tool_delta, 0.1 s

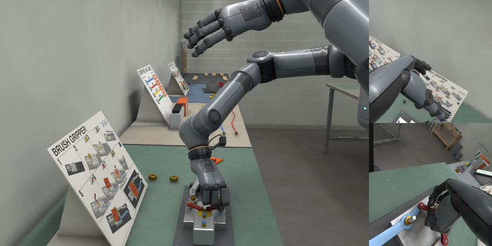R 81 455 905, 1 100 2, 33 1 -94, 0, tips 17 34 108, 25 54 109, 6 44 66, -13 42 58. L 61 5 850, -48 55 68, 80 -4 60, 96, tips 17 13 122, 29 -106 123, 6 -107 125, -18 -107 121. Base. Camera 505, 0 23 97, 100 0 0

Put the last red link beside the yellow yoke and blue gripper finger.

R500500500500500500501t500498500i500502500m500500501r500500500 L500500500 B500500500
